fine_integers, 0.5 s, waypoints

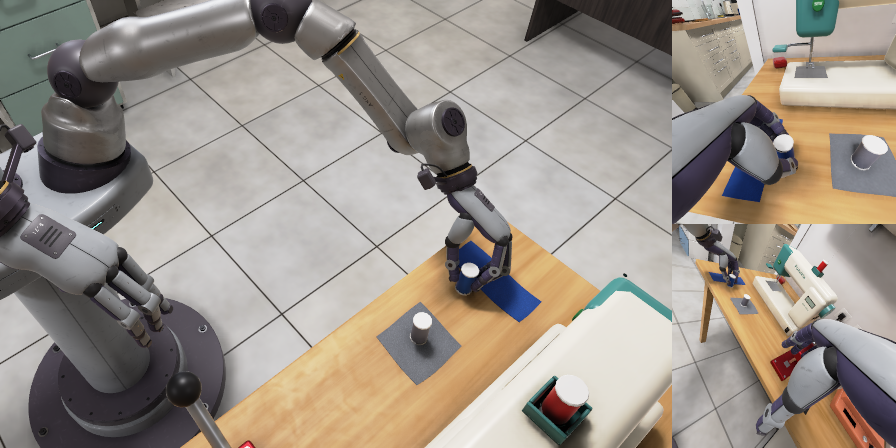R 464 0 246, 0 0 -100, 91 42 0, 106, tips 16 -12 136, 28 115 137, 6 116 138, -18 116 134. L 690 451 38, 16 -47 -87, -94 -34 0, 21, tips 17 -32 136, 24 -69 137, 5 -71 138, -13 -66 133. Camera 896 -64 815, -44 45 -78, 72 70 0
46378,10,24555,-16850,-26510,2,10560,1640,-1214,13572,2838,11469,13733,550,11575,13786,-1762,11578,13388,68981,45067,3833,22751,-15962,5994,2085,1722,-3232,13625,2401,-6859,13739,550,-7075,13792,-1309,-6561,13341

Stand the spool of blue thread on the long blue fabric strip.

46370,1,24560,-16850,-26510,1,10560,1639,-1213,13573,2838,11469,13733,550,11575,13786,-1762,11577,13388,68981,45048,6754,22748,-15977,5991,585,1717,-4007,13419,2401,-6352,13634,550,-6469,13679,-1316,-6439,13335
